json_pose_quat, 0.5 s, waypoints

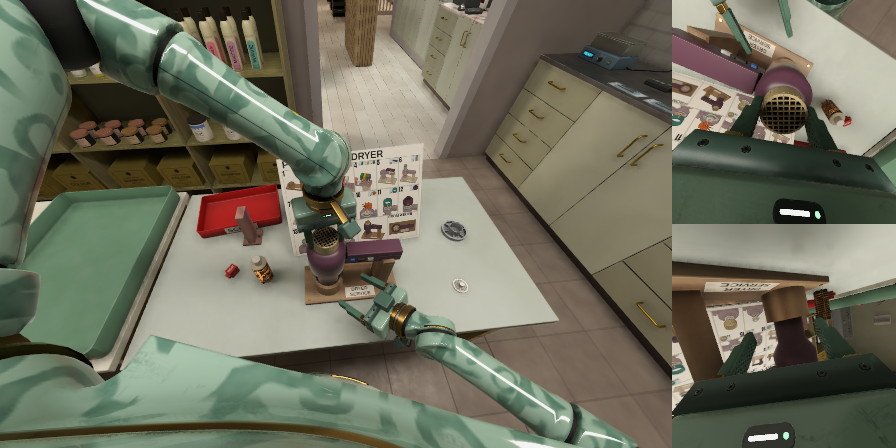R 346 14 80, 44 82 -36, -88 47 -1, 82. L 385 95 237, -1 1 -100, -49 87 1, 58. Base. Head 12 52. Camera 121 16 643, 60 13 -79, 21 -98 0
{"right": {"position": [0.346, 0.014, 0.080], "rotation": [0.488, -0.425, 0.706, 0.289], "gripper": 0.082}, "left": {"position": [0.385, 0.095, 0.237], "rotation": [0.003, 0.254, -0.967, -0.005], "gripper": 0.058}, "base": [0.000, 0.000, 0.000], "head": [0.210, 0.908]}

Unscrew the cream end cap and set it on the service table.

{"right": {"position": [0.345, 0.014, 0.080]}, "left": {"position": [0.385, 0.095, 0.249], "rotation": [0.001, 0.399, -0.917, -0.003], "gripper": 0.054}, "base": [0.000, 0.000, -0.001], "head": [0.208, 0.907]}
